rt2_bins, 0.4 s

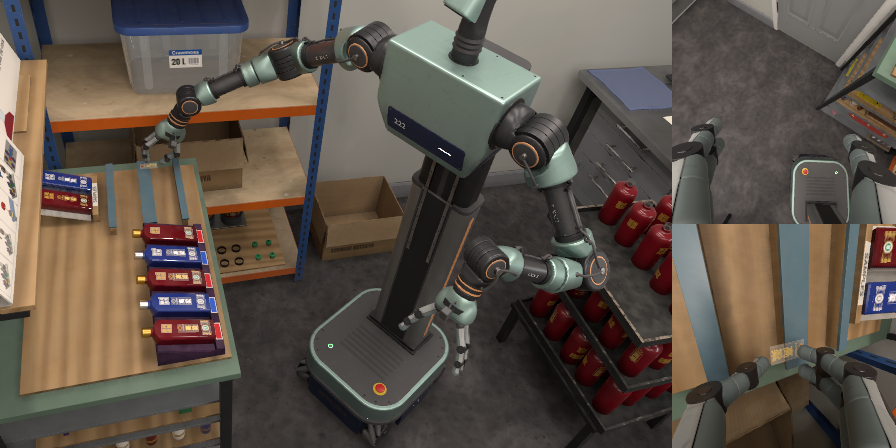R 396 -740 75, 40 -24 -88, 76 -45 47, 30, tips 0 -25 145, 12 23 146, -12 23 147. L 421 309 252, 43 0 -90, 0 -100 0, 126, tips 0 75 145, 12 -74 147, -12 -74 147. Base. Camera 1190 547 1331, -58 -41 -71, -67 73 13

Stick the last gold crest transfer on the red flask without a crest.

0 132 126 111 128 128 130 194 128 128 128 128 128 128 128 128 128 128 128 128 128 128 128 0 128 128 128 128 128 128 128 128 128 128 128 128
